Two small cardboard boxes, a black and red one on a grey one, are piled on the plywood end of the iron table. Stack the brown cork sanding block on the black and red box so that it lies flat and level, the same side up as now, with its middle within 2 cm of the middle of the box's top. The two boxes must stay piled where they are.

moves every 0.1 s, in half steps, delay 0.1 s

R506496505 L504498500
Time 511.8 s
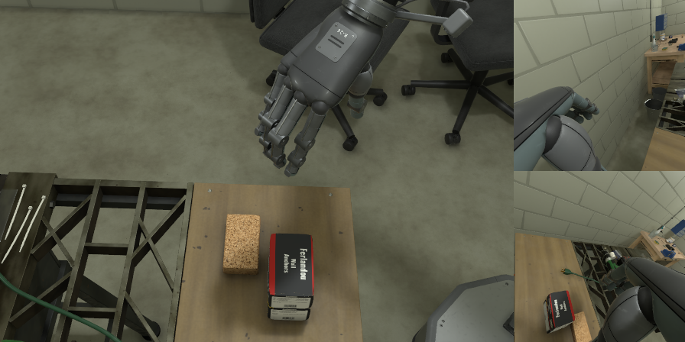C554 R523635362500600500427500431114t518487647i525624648m505625649r485625645l467623622e559544456 L570613231461591512565517574114t518513647i525376648m505376649r485375645l467377622e645643259

R501502506498502502500t500503501i500496501m500496500r500496500l500497501e501538514
R497512506496504504500t500507501i500493501m500493500r500493500l500495503e500590536
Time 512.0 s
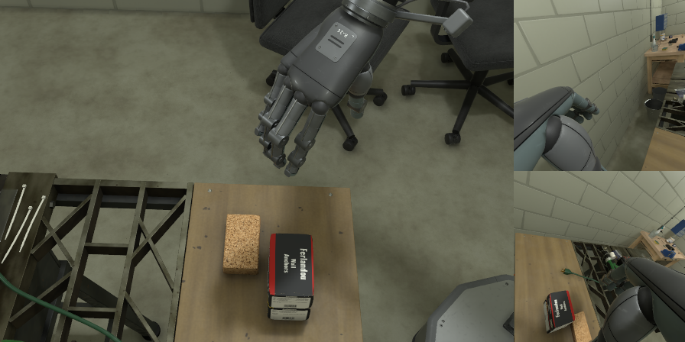C554 R523635362500600500427500431114t518487647i525624648m505625649r485625645l467623622e559544456 L570613231461591512565517574114t518513647i525376648m505376649r485375645l467377622e645643259

R493522507494506503500t500510501i500490501m500490500r500490500l500493504e502622542
R491528507494506503500t500511500i500490500m500489500r500489500l500494503e504622539
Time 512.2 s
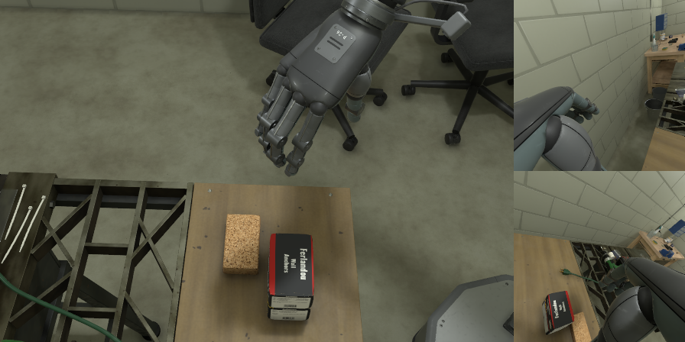C554 R523637362499600499426498432109t518492648i525618650m505620649r485620645l467620624e559549458 L570613230461591512565517574114t518513647i525376648m505376649r485375645l467377622e645643259

R489536507494508503500t500502500i500501500m500499500r500495500
R489550505492514503500t500513501i500495500m500497500r500495500l500496502
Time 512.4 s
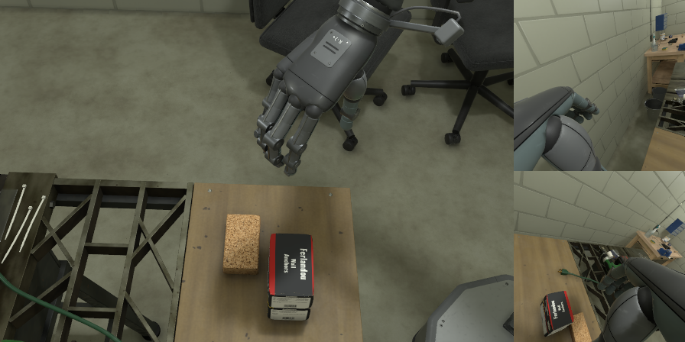C554 R521639362498600497425497434095t518499648i525612650m505613649r485613645l467613627e559559462 L570613231461591512565517574114t518513647i525376648m505376649r485375645l467377622e645643259

R488564503488518501500t500501500i500499500m500498500r500499500
R480568516486524499500t500503499i500498499m500495500r500497500
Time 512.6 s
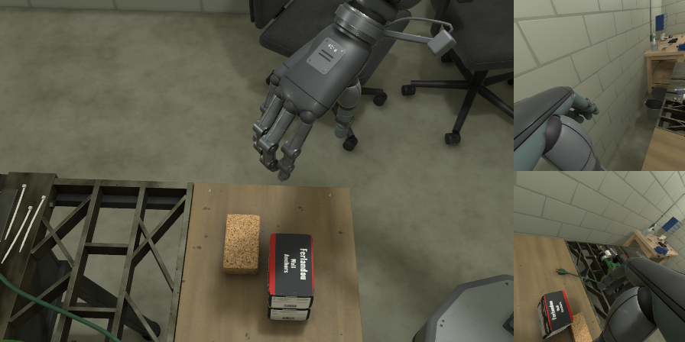C554 R520644363497600494422495437092t518503649i525612650m505614649r485611645l467611628e560570464 L570613231461591512565517574114t518513647i525376648m505376649r485375645l467377622e645643259

R463562547482528498500t500498499i500498499m500496500
R449558569480532496500t500510500i500495500m500497500
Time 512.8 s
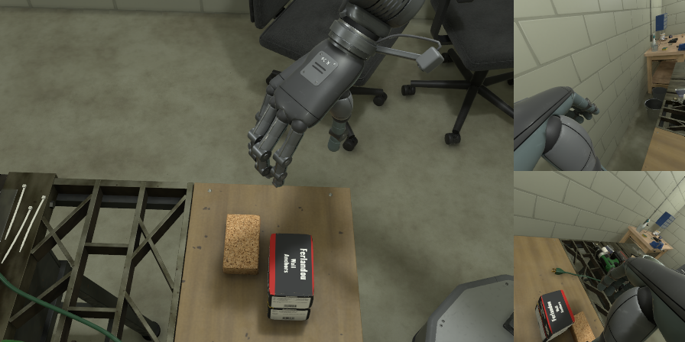C554 R518650363498599490418493443090t518503648i525611649m505610649r485610645l467611628e562583466 L570613231461591512565517574114t518513647i525376648m505376649r485375645l467377622e645643259

R440564576476534498500t499500500i500499500m500499500
R439578568476534498500t500499500i500499500
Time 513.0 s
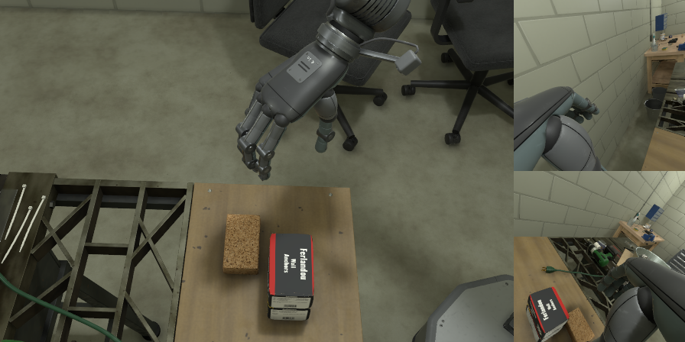C554 R513655369498599484413490451083t518507648i525608649m505609649r485609645l467611628e565582469 L570613231461591512565517574114t518513647i525376648m505376649r485375645l467377622e645643259

R438590556476534498500i500501500
R437596548478534498500
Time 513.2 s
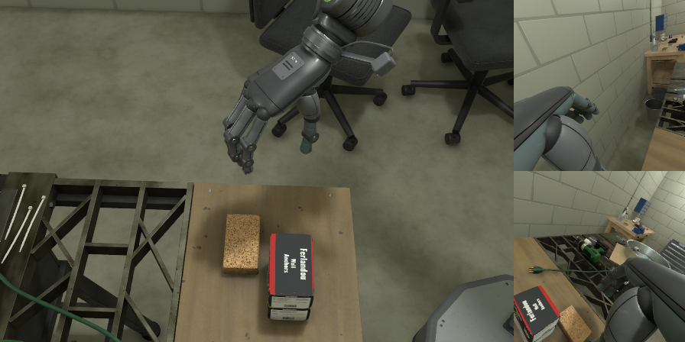C554 R508662375497597477409488461086t518504648i525608649m505609649r485609645l467611628e568585472 L570613231461591512565517574114t518513647i525376648m505376649r485375645l467377622e645643259

R437594546476534500500t500499500
R446584541478532502500
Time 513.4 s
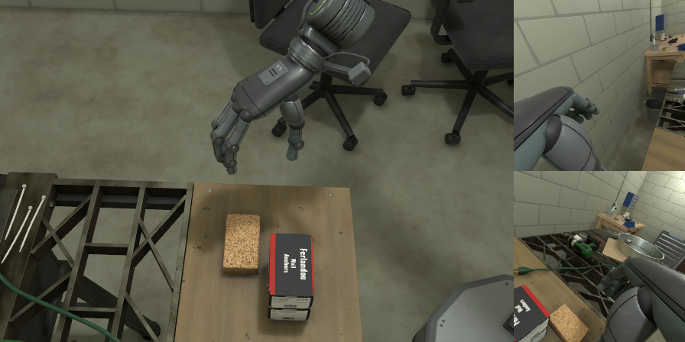C554 R502670378496596471405487471087t518503648i525609649m505609649r485609645l467611628e573597473 L570613231461591512565517574114t518513647i525376648m505376649r485375645l467377622e645643258

R459568528480528502500
R477548514486520501500
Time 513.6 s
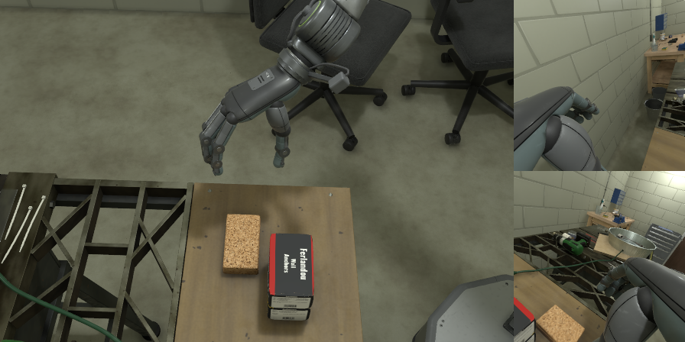C554 R497677382493594465403485480088t518503648i525609649m505609649r485609645l467611628e577608473 L569613231461591512565517574114t518513647i525376648m505376649r485375645l467377622e645643258

R490526503
R498510500496506500500
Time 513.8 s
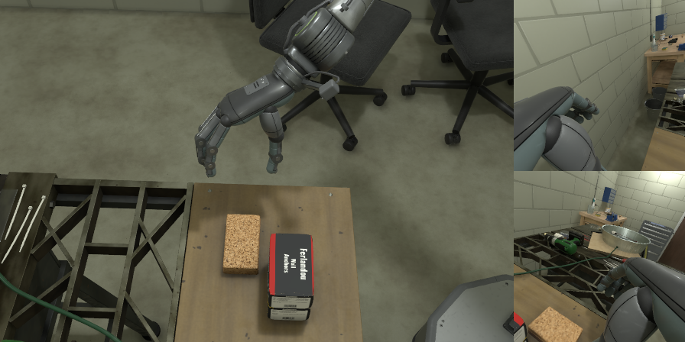C554 R495682383491592462402485487088t518503648i525609649m505609649r485609645l467611628e579615471 L570613231461591512565517574114t518513647i525376648m505376649r485375645l467377622e645643258

hold
hold
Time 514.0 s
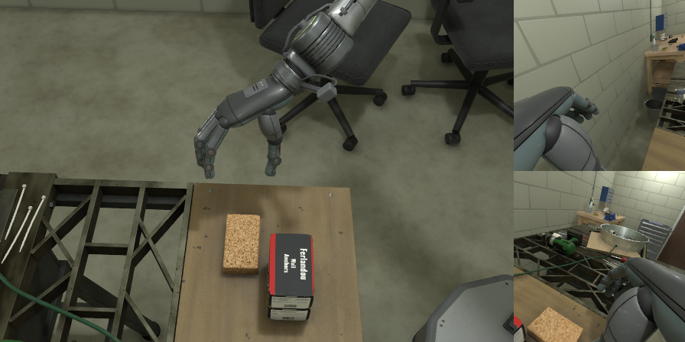C554 R494682383491592461402485488088t518503648i525609649m505609649r485609645l467611628e580617471 L570613231461591512565517574114t518513647i525376648m505376649r485375645l467377622e645643258

hold
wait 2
R506492499
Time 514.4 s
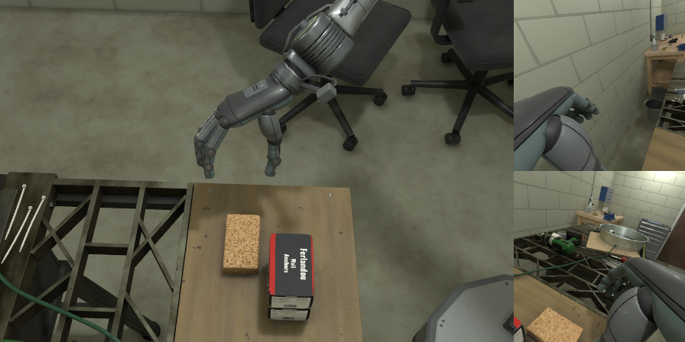C554 R494682383490592461402485489088t518503648i525609649m505609649r485609645l467611628e580617471 L570613231461591512565517574114t518513647i525376648m505376649r485375645l467377622e645643259

hold
R506492501
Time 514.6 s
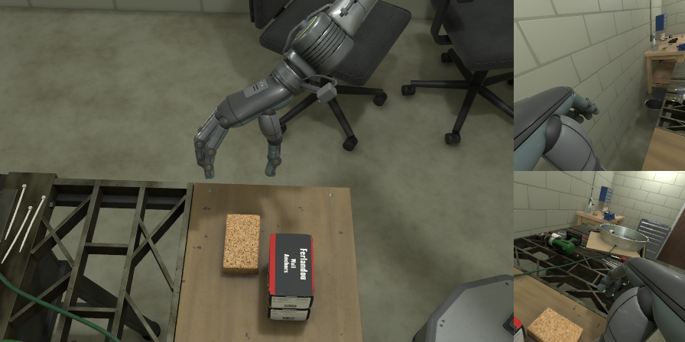C554 R494682383490592461402485489088t518503648i525609649m505609649r485609645l467611628e580617471 L570613231461591512565517574114t518513647i525376648m505376649r485375645l467377622e645643259

hold
hold
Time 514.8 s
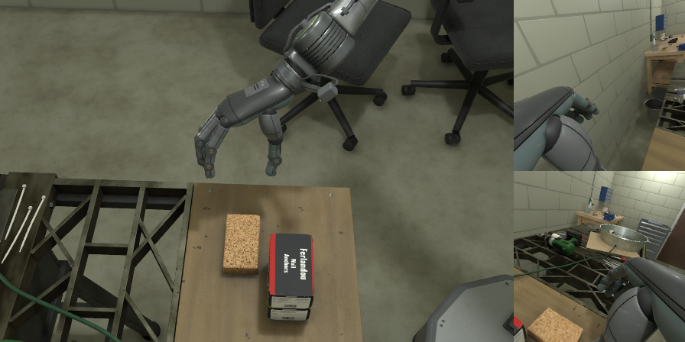C554 R494682383490592461402485489088t518503648i525609649m505609649r485609645l467611628e580617471 L570613231461591512565517574114t518513647i525376648m505376649r485375645l467377622e645643259

hold
R506518482498504502500t500502500i500498500m500498500r500498500l500499500
R507542467494508501500t500503500i500499500m500499500r500496500l501497501
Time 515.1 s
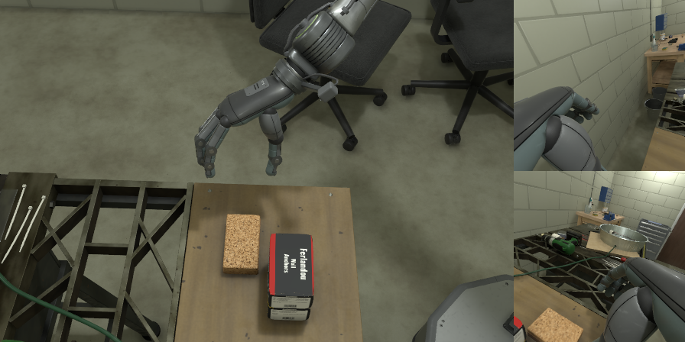C554 R495682383490592461402485489088t518503648i525609649m505609649r485609645l467611628e580616471 L570613231461591512565517574114t518513647i525376648m505376649r485375645l467377622e645643259

R509570449490514501500t501515500i500493500m500496499r500497500
R510584441488516501500t500502500i500498500m500498500l500498501
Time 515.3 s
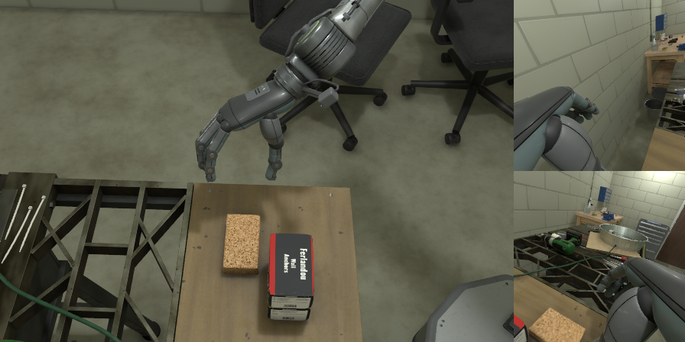C554 R495685381489591460402484490085t518504648i525607649m505608649r485608645l467610628e582622469 L570613231461591512565517574114t518513647i525376648m505376649r485375645l467377622e645643259

R508594438488518501500t500508500i500495500m500496500
R508596438490516501500t499494500i500501500m500500501
